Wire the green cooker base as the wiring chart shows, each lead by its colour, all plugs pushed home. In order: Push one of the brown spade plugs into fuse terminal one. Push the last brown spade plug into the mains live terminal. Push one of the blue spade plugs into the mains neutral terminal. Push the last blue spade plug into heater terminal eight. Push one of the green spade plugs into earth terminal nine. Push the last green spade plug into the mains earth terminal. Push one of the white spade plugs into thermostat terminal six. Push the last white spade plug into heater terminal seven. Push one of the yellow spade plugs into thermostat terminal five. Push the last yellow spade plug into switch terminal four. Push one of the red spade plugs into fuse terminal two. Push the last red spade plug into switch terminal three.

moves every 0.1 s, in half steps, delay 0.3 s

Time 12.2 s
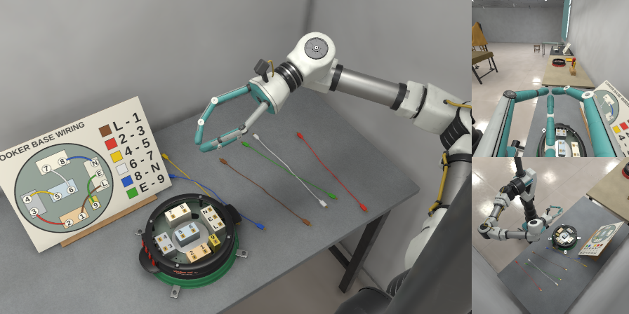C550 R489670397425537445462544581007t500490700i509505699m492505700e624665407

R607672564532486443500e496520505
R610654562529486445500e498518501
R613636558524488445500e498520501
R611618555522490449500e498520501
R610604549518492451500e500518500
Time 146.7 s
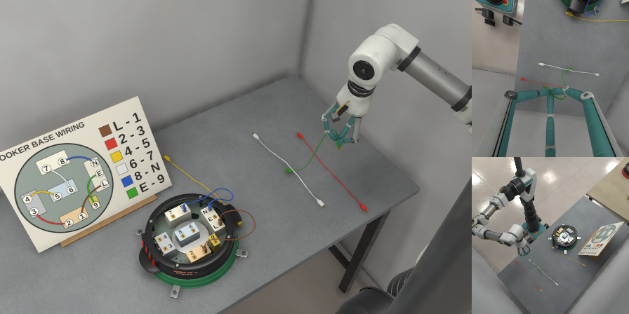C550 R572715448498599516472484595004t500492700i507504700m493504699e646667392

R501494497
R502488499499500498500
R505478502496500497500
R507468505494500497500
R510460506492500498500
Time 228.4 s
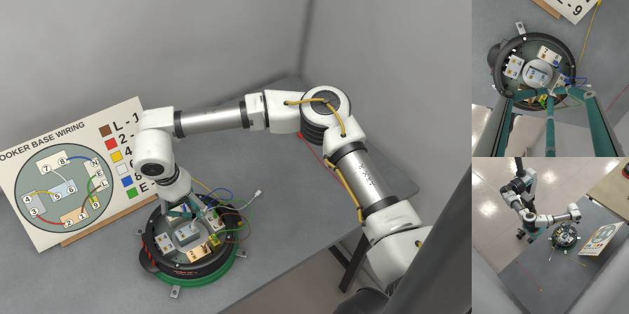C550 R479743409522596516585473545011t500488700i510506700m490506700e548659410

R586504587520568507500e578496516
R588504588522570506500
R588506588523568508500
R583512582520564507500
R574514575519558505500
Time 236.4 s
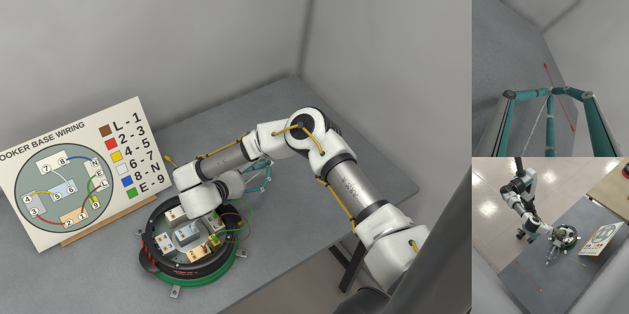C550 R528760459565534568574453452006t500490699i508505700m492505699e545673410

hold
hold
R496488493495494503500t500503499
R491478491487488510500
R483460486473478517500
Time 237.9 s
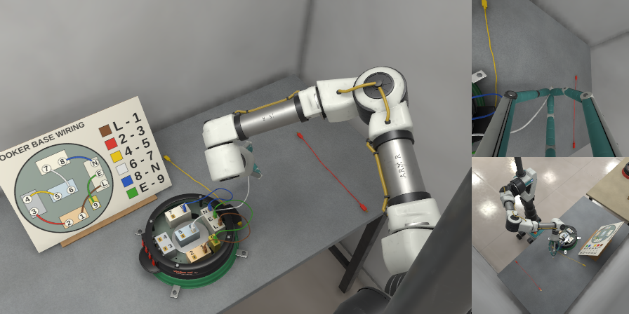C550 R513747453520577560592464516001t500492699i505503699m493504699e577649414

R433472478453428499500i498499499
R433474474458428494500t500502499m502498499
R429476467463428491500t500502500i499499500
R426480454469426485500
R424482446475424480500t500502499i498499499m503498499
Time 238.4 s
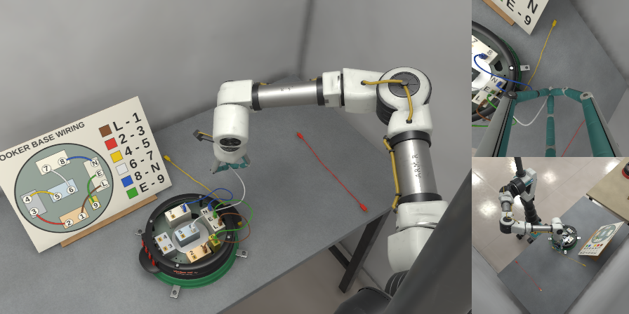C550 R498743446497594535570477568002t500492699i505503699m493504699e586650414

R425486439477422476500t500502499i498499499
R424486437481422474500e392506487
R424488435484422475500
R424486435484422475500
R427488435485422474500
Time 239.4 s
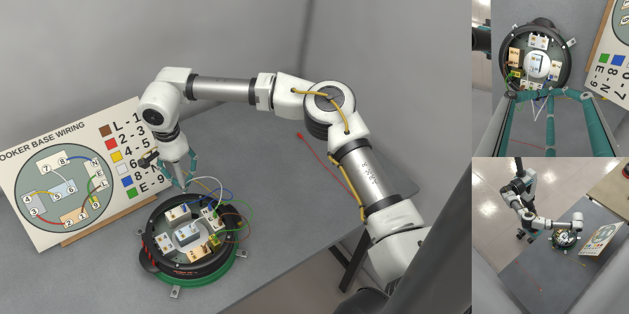C550 R469737423513599500468504595002t500492699i506503699m493505699e548656410

R479520479506434490500
R485532485505450493500i499499500
R491546489503470496500t500501500
R496552493
R498548497
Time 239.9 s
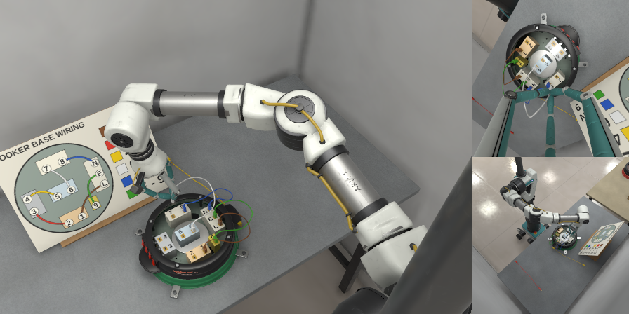C550 R462739417521597511424509564003t500492699i505503699m493505700e535656404

R499534498
R498520497
R500508496
hold
R501498497
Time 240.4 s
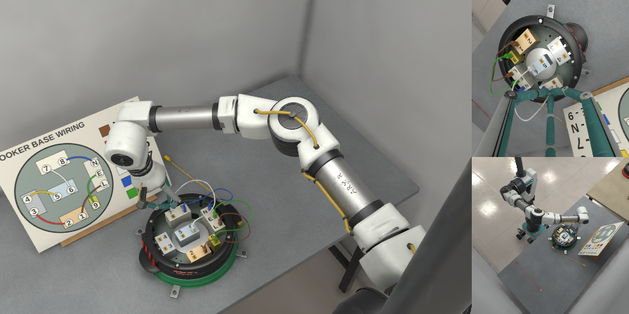C550 R461748417521597515416510553003t500491700i506503699m493504700e533660404

hold
hold
R501504497503506501500e495500498
R501510497504510503500e497500499
R500516496504510503500
R498518497
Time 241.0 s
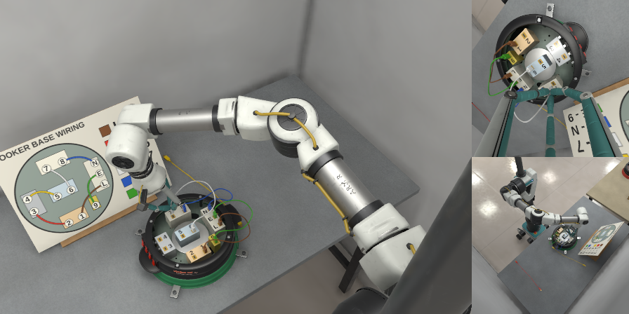C550 R461750417521597515416510553003t500491700i506503699m493504700e533661404

hold
hold
hold
hold
R501502497
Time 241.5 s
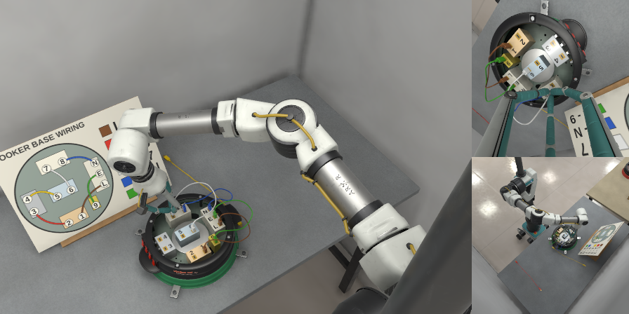C550 R461753417521597515419508558003t500491700i506503699m493504700e533661403

R501504497
R501506497
R501506497
hold
R501504497499498498500
R498506497495492496500
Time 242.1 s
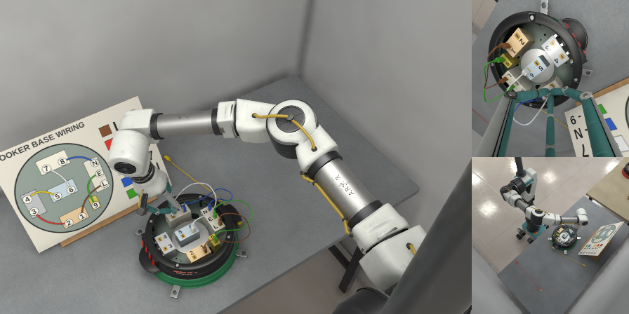C550 R461754417521597515419508558003t500491700i506503699m493504700e533662404

R496506497493488492500
R496508497493488492500
hold
hold
hold
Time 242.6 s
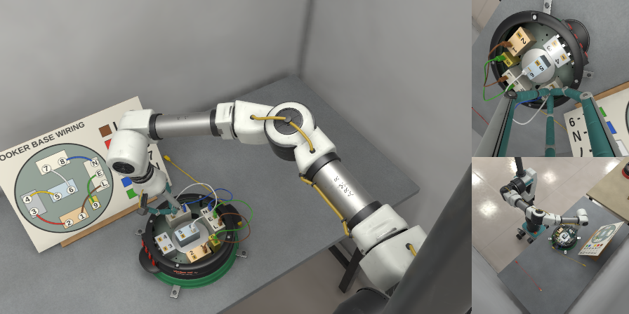C550 R461754417522596514417511554003t500491700i505503699m492504700e532663403

R500506496
hold
hold
hold
hold
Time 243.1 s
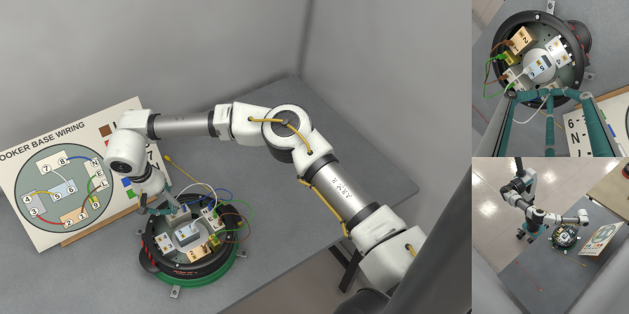C550 R461755417523596513416513552003t500491700i505503699m492504700e530664402

R500508496
R500510496
R500512496
R500514496
R500516496
R501518497
R500518496
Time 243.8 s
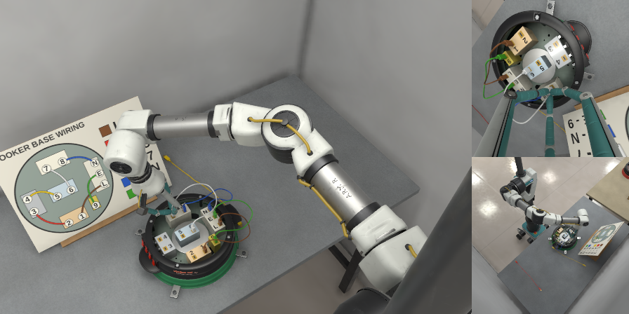C550 R460755417523596514416513552003t500491700i505502699m492503700e530664402

R500518496
R500518496
hold
hold
hold
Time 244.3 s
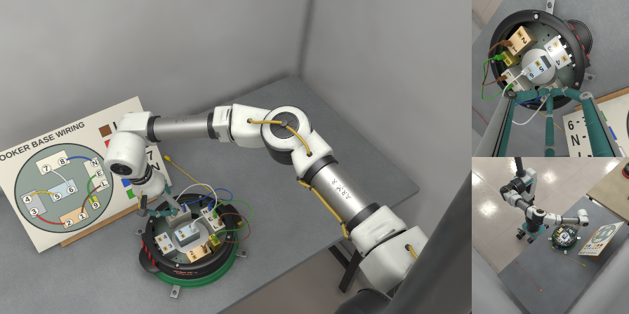C550 R461756416524596514416513552003t500491700i505502699m491503699e530665402

R501508497
R501506497
R501504497
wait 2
R501502497
R501498497i499500500
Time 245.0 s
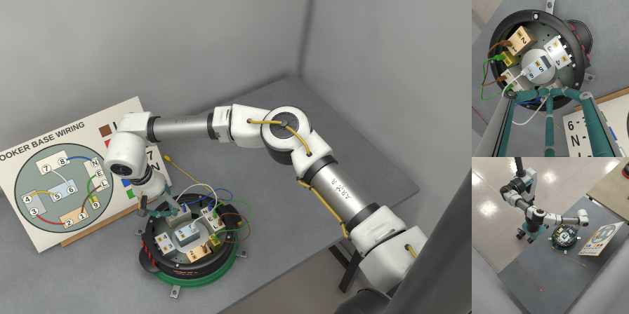C550 R461756416524596514416513552003t500491700i505502699m492503699e530665402

Rt500500499i501501500m501501500
Rt500496500i505504500m497503500
Rt500494500i508505500m495504500
Rt500494500m494504500
Rt500497500
Rm499501500
hold
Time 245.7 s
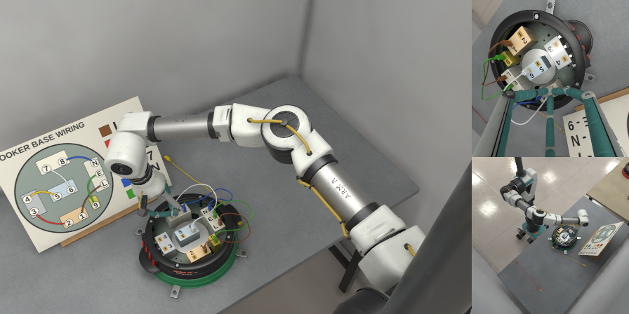C550 R461756416524596513416514552011t500487700i510506699m489506700e530665402

R498496497
R498488497
R498476497
R501454497
R502436499t500503500i497498500m503498500
R507426505497506502500t500505500i496497500m505497500
R513428516492516502500t500501500i499499500m502499500
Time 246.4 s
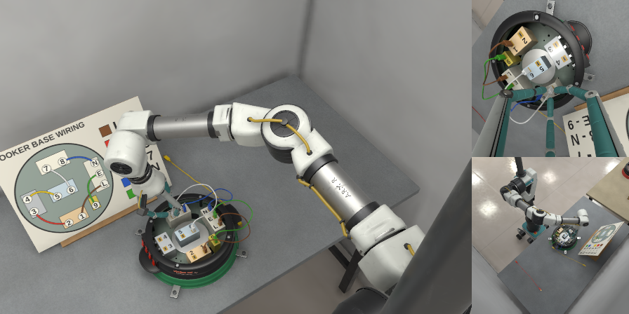C550 R460755416523596513416513552019t500484700i513508700m486508700e530664402

R529438536485532502500t500511496i487492495m513492495
R546452557479548503500t500502500i498499500m501499500
R560462574472562504500t500508497i490495496m510494496
R569470583469570506500t500497502i503503502m496503502
R576476586466574505500
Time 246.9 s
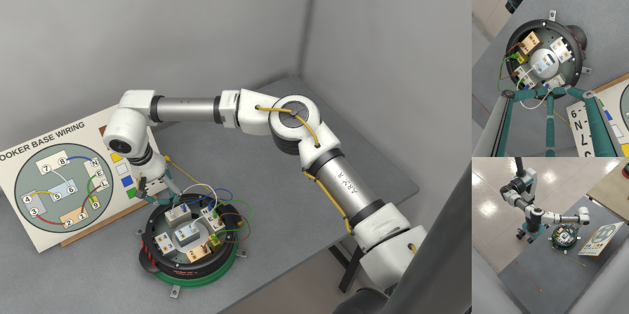C550 R463742419523597508420514558007t500489699i509505699m492505699e534658404

R576480583464576506500
R576492579464576506500
R575506573467576507500i501500500
R572522563469572506500
R567530554471568505500
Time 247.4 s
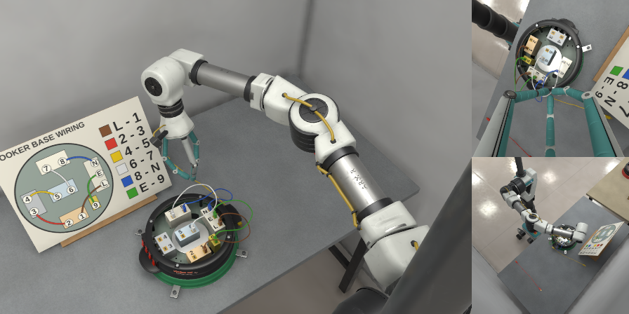C550 R476736433515596476454528584007t500490700i508505700m491505700e545664410

R567538550469568506500
R569542549469570506500
R571548550467574507500
R568552544467572507500
R556568531469568506500
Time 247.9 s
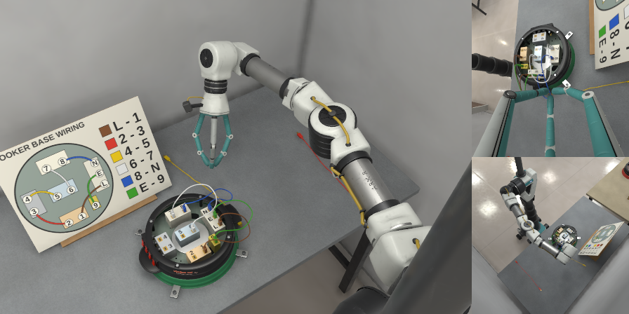C550 R489739446492587452498548588008t500490700i509505700m491505700e557675415

R541586512471562505500
R523602492475556505500
R508608477479550503500e583572488
R493598467485538502500
R479580462489526501500
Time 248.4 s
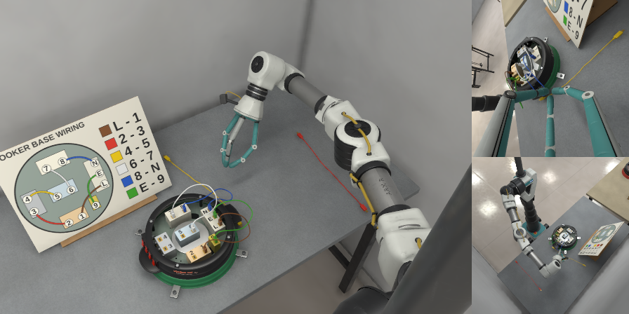C550 R499751454462574445535567566008t500490700i509505700m491505700e574689416

R465558458
R460542458
R466530464
R474520471
R480518477
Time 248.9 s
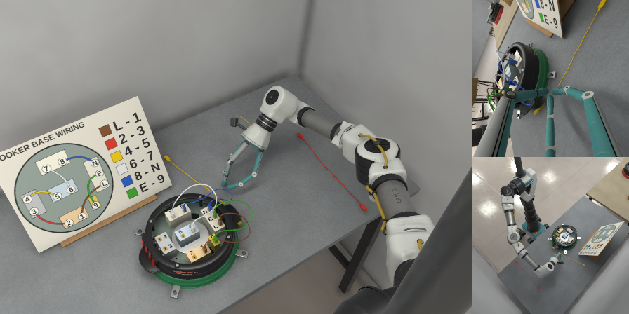C550 R497770449447567448549574547008t500490700i509505700m491505700e587701414

R482520480
R487520484
R492520491
R497514495
R501508497
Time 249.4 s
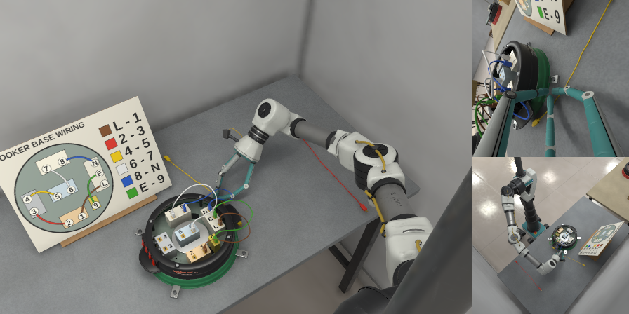C550 R491776443447567449549574546008t500490700i509505700m491505700e586704413

R508502502
R517500506
R521500509
R521498509502500499500m500501500
R527496512504498495500
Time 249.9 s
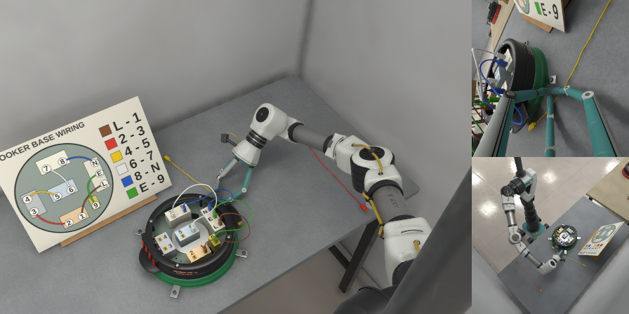C550 R491779443446567449549574546008t500490700i509505699m491505700e585706413

R535496517508496493500
R543496519509494491500i500502500m500502500
R547496519510494490500
R551496517512492489500
R554494515516488487500
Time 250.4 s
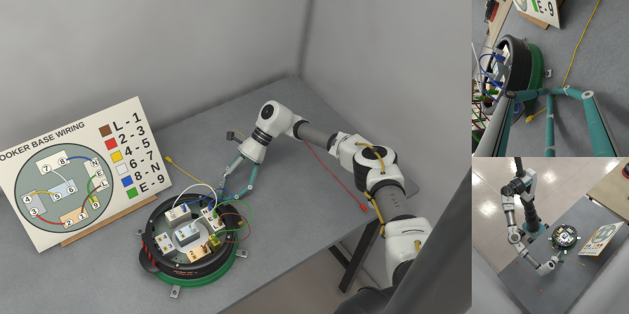C550 R496779446448569450549572548007t500490700i509504699m491504699e587705413

R557494512517486486500i500503501m499503501
R559494511519484485500m498503501
R563494510520482482500i501503501
R565496510520482482500
R563496506519482485500e527468503
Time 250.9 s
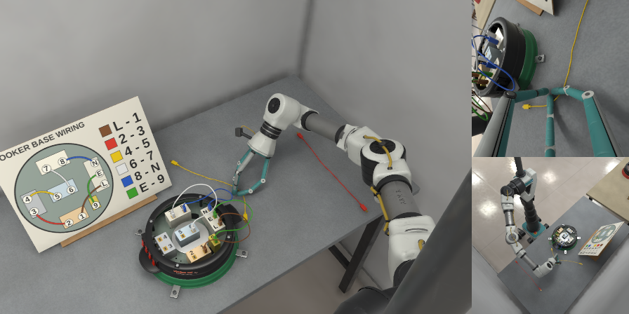C550 R507779450457577453551564557006t500490700i509504699m492504699e591700414

R559498504517482486500m498503502e526470501
R557498503515484489500i500504501e526474501
R554498502513484490500m497503502
R553498500513484490500
R550498499513484490500
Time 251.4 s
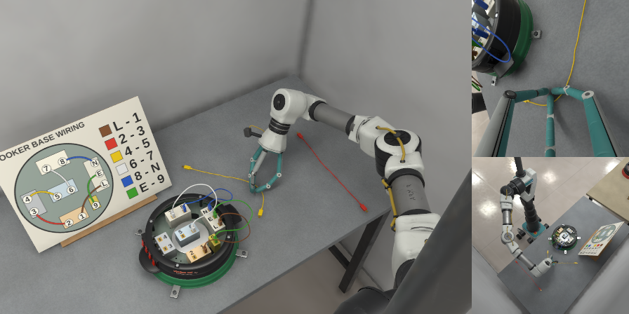C550 R521779453471587460550549571007t500490700i509504699m492505699e597693415

R536500498i500504501m496504501
hold
hold
hold
hold
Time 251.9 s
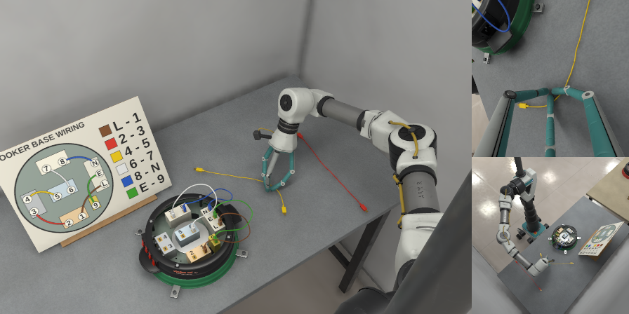C550 R532779454481592466544539581007t500490700i509505699m492505699e604688414

hold
hold
R507500496502498499500m497503502
R510500497
R507498496502498499500
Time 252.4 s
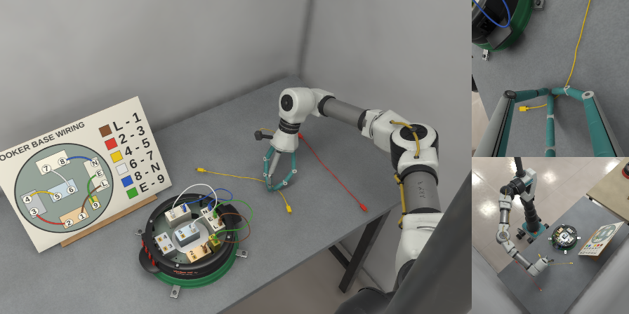C550 R533779454482592466544539581008t500490700i509505700m491505699e604688414

R498496497
R493486495
R493474495m498502501
R495458496i501500500
R498448497i500497500m502498499
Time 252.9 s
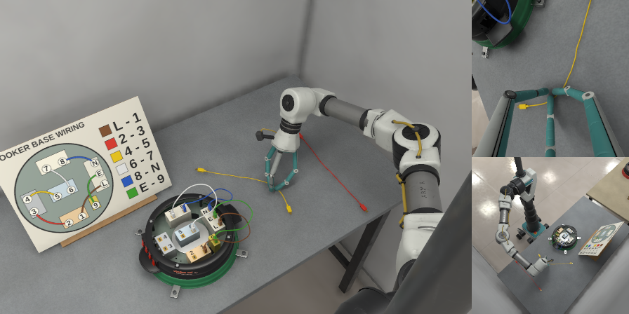C550 R534779454482593467543538582009t500490700i508507700m490506700e605688414

R498458497i500497500
Ri500498500m502498499
Ri500499499
hold
hold
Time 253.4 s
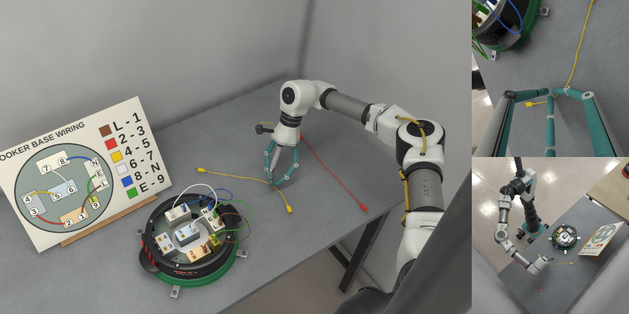C550 R533772454482593467543538582009t500490700i509506700m490506700e606685414

R503496494500492500500
R508498489497482499500
R513500482493464499500
R519502473491450500500
R523504467488438502500
R528506464487432501500
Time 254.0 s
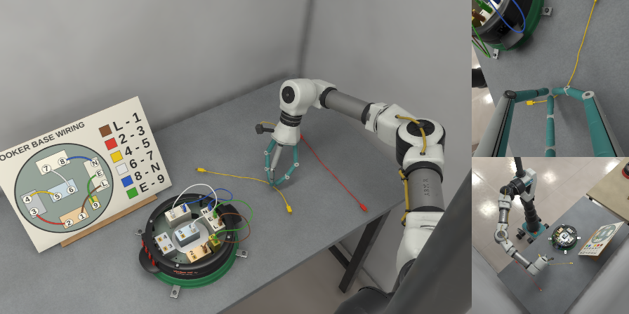C550 R534771454484592466540538583008t500490700i509505699m491506700e606684414

R527506462487430501500
R525504463487434501500
R520502470489446501500
R515502478493460499500
R508500486
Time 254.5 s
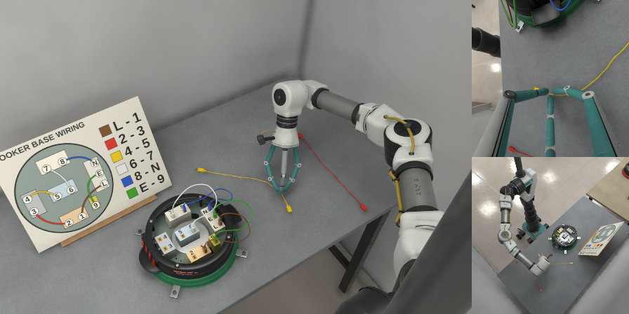C550 R539772448498590456507544589008t500490700i509505699m491506700e599686416

hold
R502496495500496500500
hold
hold
hold
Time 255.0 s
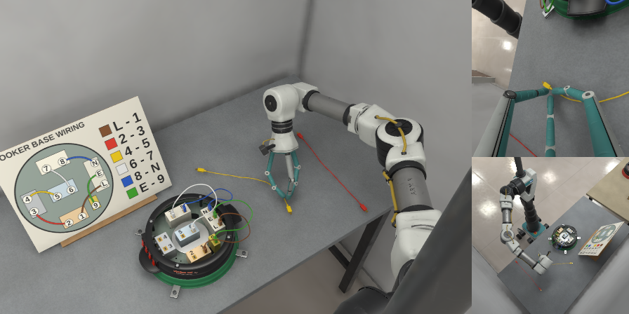C550 R543773443512587452479550584008t500490700i509505699m491506700e596686416

R500512491500498500500
R501524486500496500500
R502532483e495512498
R504528486
R501520490500498500500
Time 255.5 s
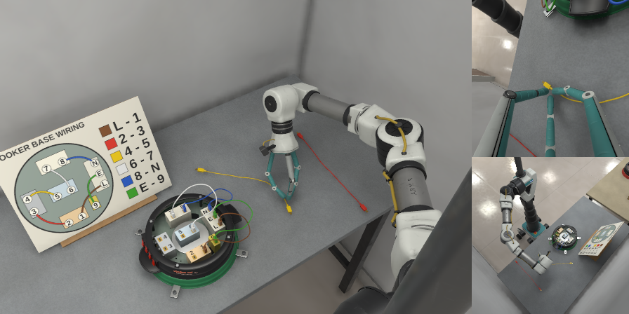C550 R544774443513587452478550584008t500490700i509505699m491506700e596686416

R502512492
R502506487
R504502479500498500500
R505500472500486500500m500501500
R507500471500474500500
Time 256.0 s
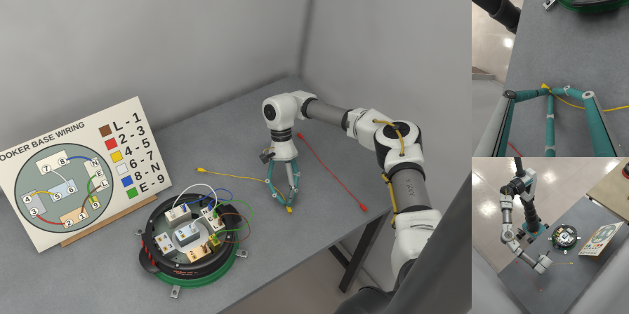C550 R544779441514587452476550583008t500490700i509505699m491505700e595688416

R506500474500462500500
R508500473500460500500i501501501
R522500453500466500500m498502501
R539500430500476500500
R554500412i501502501
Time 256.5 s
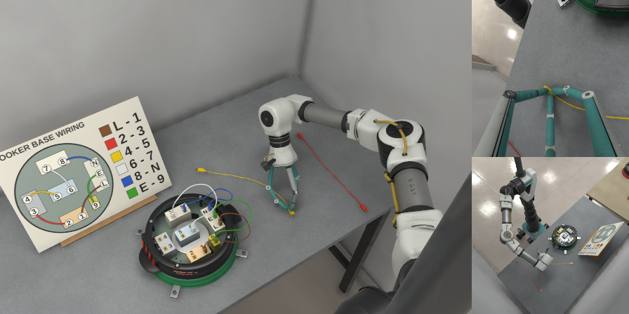C550 R546779436520587454464550579006t500490700i508504699m492504699e597687416

R561500404499494498500
R561500404m497502502e583492476
R557500406i502502502e576492476
R551500419e567492476
R541500434
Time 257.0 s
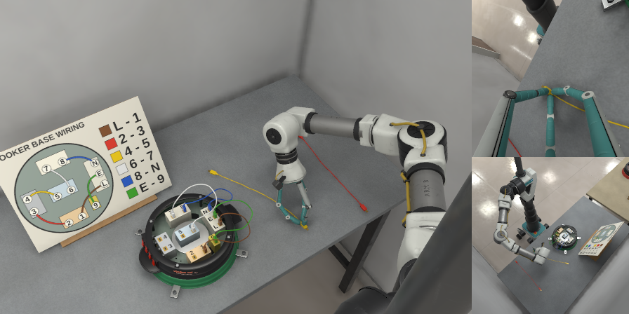C550 R554779422526587458453549573006t500490700i508505699m492505699e608685414

R530502451
R522502465i502502501
R517502472500500500500
R516502475
R516502475
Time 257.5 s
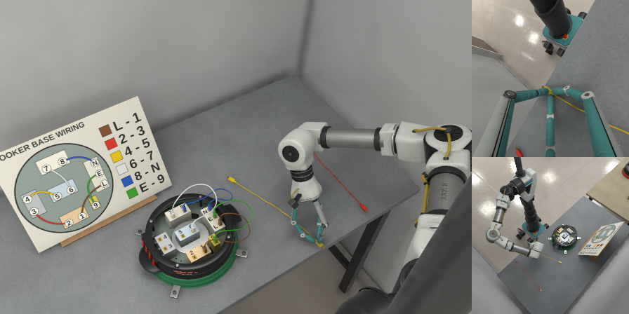C550 R563779409527587458454550573008t500490700i508505700m491505700e620683409

R514502476i503502501
R516504475503500501500
R517506472506500503500i503502500m499502500
R517510470515500510500
R519512469522500515500
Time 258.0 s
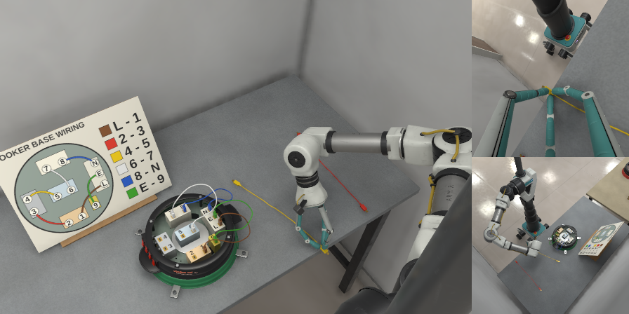C550 R566779404526587458453549573008t500490700i509505700m491505700e625683407

R518516471529500518500m498503501
R518518471534500520500i501502501m499502501
R515520473535500522500i500501501
R513522474536500523500i499501501
R511522478536500523500i498500500m501500500
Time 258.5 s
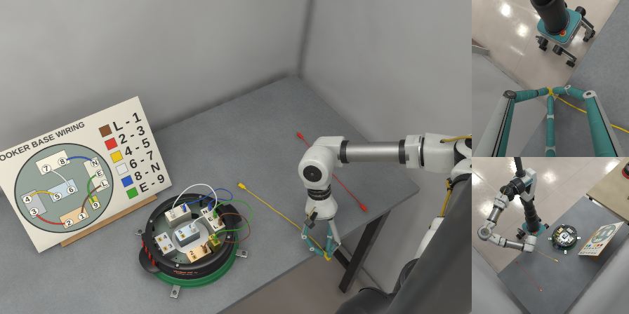C550 R569782400519594470450535579010t500490700i511506699m490506699e634682402

R510522481536500523500m501499500
R507522484536500523500i498499499
R504520486533500523500
R501512493523500517500m501499499
R496500497i499499499
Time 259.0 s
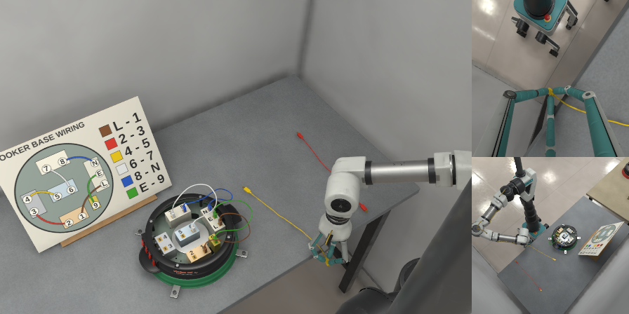C550 R571787397503600496446505584010t500490700i510506700m490506700e648681390

R495496503i499499500
hold
hold
Rt500502500i499499500m502499500
Rt500505498i495497498m504498498
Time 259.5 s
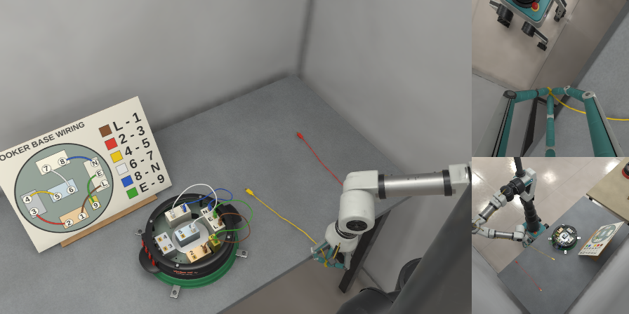C550 R570789398494599509446490584007t500490700i509505699m491505699e655680384

Rt500502500i499499500m501499500
Ri499500500
Rm501501501
hold
hold
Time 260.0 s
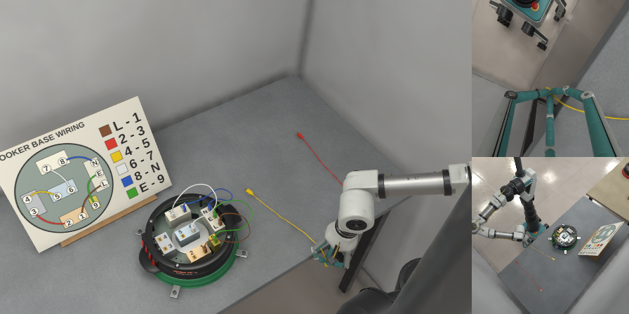C550 R570789398494599509447490584003t500493699i508503699m492504699e655680384

Rm502500500
Ri498500500
Rm502499500
hold
Rm502499499
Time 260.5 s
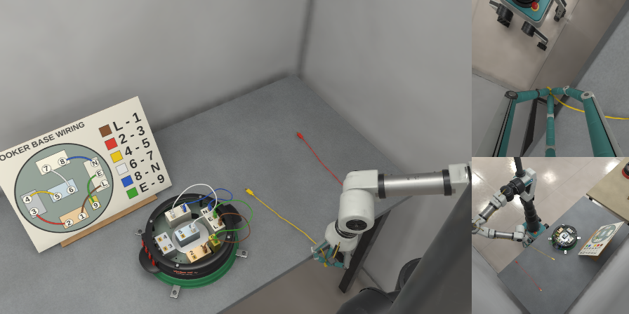C550 R570789398494599508447490584005t500492700i508504700m492505700e655680384

Ri498500499
hold
Ri497500499
Rm502499499
R498494497
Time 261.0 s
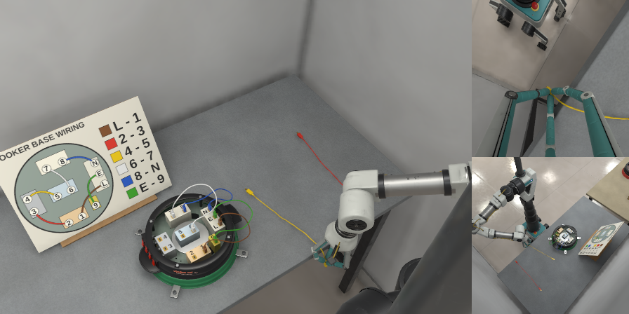C550 R570789398494599508446490584004t500492700i508504700m492504700e655680384

R500486496
R500474496
R502454495i497500499m503500499
R502436495
R499422494502502499500
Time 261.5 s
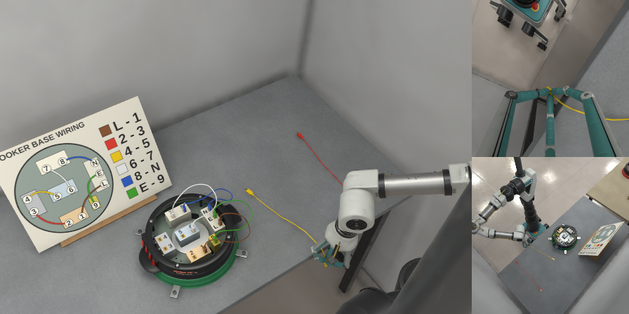C550 R570788398494599508446490584004t500492700i508504700m492504700e655680384

R493418495502506499500
R475416505504518500500
R454418516506532499500
R426422532509548500500e437490572
R406424541511560499500e402482599
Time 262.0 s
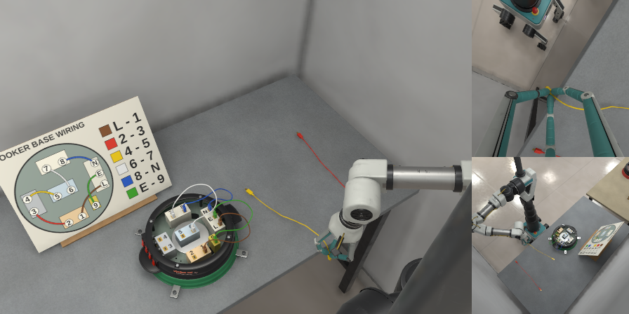C550 R570775398494599509448489585004t500492700i507504700m492504700e658678380

R394426548512568498500
R389424551515572498500m504499499
R389424551515574498500
R387424552515574498500
R387424552515574498500
